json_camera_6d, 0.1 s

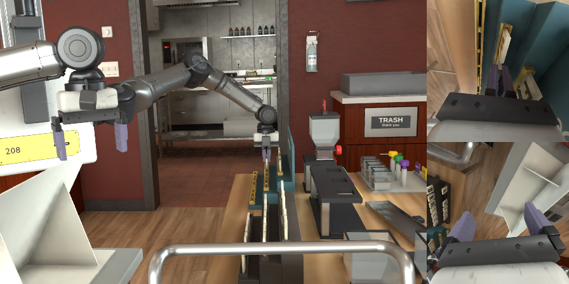R -215 11 777, 5 98 19, -88 13 -45, 94. L 208 63 1706, 4 98 19, 99 -2 -13, 5. Base. Camera 508, -5 -98 -19
{"right": {"position": [-0.215, 0.011, 0.777], "rotation": [0.463, 0.151, -0.873, -0.885, 0.131, -0.447], "gripper": 0.094}, "left": {"position": [0.208, 0.063, 1.706], "rotation": [0.122, -0.193, 0.974, 0.992, -0.018, -0.128], "gripper": 0.005}, "base": [0.000, 0.000, 0.000]}

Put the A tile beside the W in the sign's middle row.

{"right": {"position": [-0.215, 0.011, 0.777], "rotation": [0.463, 0.151, -0.873, -0.885, 0.130, -0.447], "gripper": 0.094}, "left": {"position": [0.208, 0.064, 1.706], "rotation": [0.122, -0.194, 0.973, 0.992, -0.019, -0.128], "gripper": 0.018}, "base": [0.000, 0.000, 0.000]}
